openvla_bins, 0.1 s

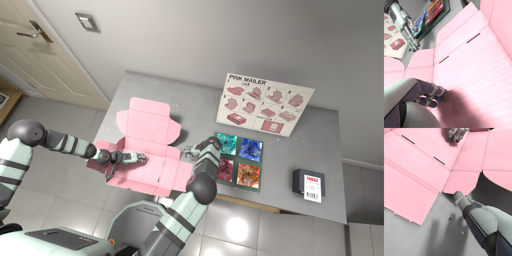R 35 158 993, 19 61 77, -84 -31 45, 25, tips 47 87 62, 22 121 81, 4 129 87, -15 122 82. L -302 186 1009, 0 39 92, -97 24 -10, 81, tips 12 14 102, 17 -91 103, 4 -91 105, -10 -91 102. Base. Camera 1819, 0 -39 -92

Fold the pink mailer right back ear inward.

116 129 131 127 129 129 78 128 128 128 128 128 128 128 128 128 128 128 128 127 129 130 128 128 128 250 128 118 130 128 133 129 128 132 128 128 128 128 128 128 128
